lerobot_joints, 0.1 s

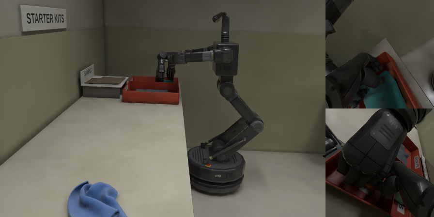R joints 74 43 -75 79 105 -73 -64, 508 -193 74, 1 -7 -100, -6 100 -7, 16, tips 15 34 124, 21 66 125, 4 64 125, -12 59 122, -27 62 109. L joints 87 -1 -98 78 92 -44 -10, 417 -198 83, 0 0 -100, -6 100 0, 22, tips 15 -28 124, 21 -66 125, 4 -65 125, -12 -66 122, -27 -68 109. Torso joints 283. Base. Camera 353 2419 602, 5 -96 -29, -100 -6 4
{"right_j1.pos": 73.9, "right_j2.pos": 43.4, "right_j3.pos": -74.9, "right_j4.pos": 79.2, "right_j5.pos": 105.3, "right_j6.pos": -73.0, "right_j7.pos": -63.9, "right_grip.pos": 16, "right_thumb_x.pos": 15.5, "right_thumb_y.pos": 34.0, "right_thumb_z.pos": 123.8, "right_index_x.pos": 20.8, "right_index_y.pos": 65.8, "right_index_z.pos": 125.4, "right_middle_x.pos": 4.0, "right_middle_y.pos": 63.7, "right_middle_z.pos": 125.5, "right_ring_x.pos": -12.5, "right_ring_y.pos": 59.2, "right_ring_z.pos": 121.9, "right_little_x.pos": -27.4, "right_little_y.pos": 61.6, "right_little_z.pos": 109.2, "left_j1.pos": 87.2, "left_j2.pos": -0.8, "left_j3.pos": -98.1, "left_j4.pos": 78.1, "left_j5.pos": 92.0, "left_j6.pos": -44.2, "left_j7.pos": -10.1, "left_grip.pos": 23, "left_thumb_x.pos": 15.2, "left_thumb_y.pos": -28.2, "left_thumb_z.pos": 124.4, "left_index_x.pos": 20.6, "left_index_y.pos": -65.7, "left_index_z.pos": 125.2, "left_middle_x.pos": 4.1, "left_middle_y.pos": -65.4, "left_middle_z.pos": 125.0, "left_ring_x.pos": -12.3, "left_ring_y.pos": -65.7, "left_ring_z.pos": 121.6, "left_little_x.pos": -27.3, "left_little_y.pos": -67.8, "left_little_z.pos": 109.4, "t1.pos": 283.2, "forward.pos": 0.0, "left.pos": 0.0, "turn_left.pos": 0.0}

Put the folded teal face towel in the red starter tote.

{"right_j1.pos": 76.3, "right_j2.pos": 43.7, "right_j3.pos": -74.9, "right_j4.pos": 79.9, "right_j5.pos": 106.3, "right_j6.pos": -74.6, "right_j7.pos": -62.5, "right_grip.pos": 16, "right_thumb_x.pos": 15.6, "right_thumb_y.pos": 35.0, "right_thumb_z.pos": 124.1, "right_index_x.pos": 20.7, "right_index_y.pos": 65.7, "right_index_z.pos": 125.3, "right_middle_x.pos": 4.1, "right_middle_y.pos": 63.5, "right_middle_z.pos": 125.6, "right_ring_x.pos": -12.5, "right_ring_y.pos": 59.1, "right_ring_z.pos": 121.9, "right_little_x.pos": -27.5, "right_little_y.pos": 61.5, "right_little_z.pos": 109.2, "left_j1.pos": 89.9, "left_j2.pos": 0.9, "left_j3.pos": -96.1, "left_j4.pos": 80.8, "left_j5.pos": 93.4, "left_j6.pos": -46.6, "left_j7.pos": -9.0, "left_grip.pos": 23, "left_thumb_x.pos": 15.1, "left_thumb_y.pos": -27.8, "left_thumb_z.pos": 124.3, "left_index_x.pos": 20.7, "left_index_y.pos": -66.1, "left_index_z.pos": 125.6, "left_middle_x.pos": 4.1, "left_middle_y.pos": -66.0, "left_middle_z.pos": 125.2, "left_ring_x.pos": -12.5, "left_ring_y.pos": -66.0, "left_ring_z.pos": 121.7, "left_little_x.pos": -27.3, "left_little_y.pos": -67.8, "left_little_z.pos": 109.4, "t1.pos": 283.0, "forward.pos": 0.0, "left.pos": 0.0, "turn_left.pos": 0.0}
